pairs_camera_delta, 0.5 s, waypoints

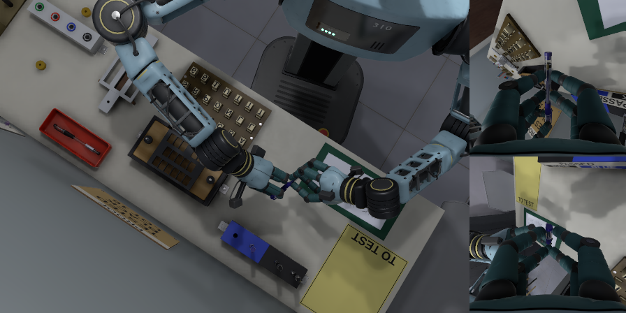R 101 70 1017, 61 38 69, -69 -16 70, 9, tips 19 -11 131, 19 15 132, -19 9 130, -19 -7 130. L 157 51 1063, -69 -16 70, 23 87 43, 3, tips 19 10 130, 19 -9 131, -19 -9 131, -19 10 130. Base. Camera 1186, -1 -11 -99

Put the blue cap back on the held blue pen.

R: position x=+0 y=+0 z=+0 rotation rx=-0.3 ry=+0.0 rz=+0.3 grip=+8 thumb thumb_x=+0 thumb_y=-5 thumb_z=+0 index index_x=+0 index_y=+2 index_z=-1 middle middle_x=+0 middle_y=+8 middle_z=+0 ring ring_x=+0 ring_y=-10 ring_z=+0 | L: position x=-1 y=-3 z=-2 rotation rx=+1.6 ry=+0.3 rz=-1.6 grip=-3 thumb thumb_x=+0 thumb_y=-14 thumb_z=-6 index index_x=+0 index_y=+20 index_z=-10 middle middle_x=+0 middle_y=+20 middle_z=-11 ring ring_x=+0 ring_y=-20 ring_z=-10 | base forward=+0 left=+0 turn_left=+0.0
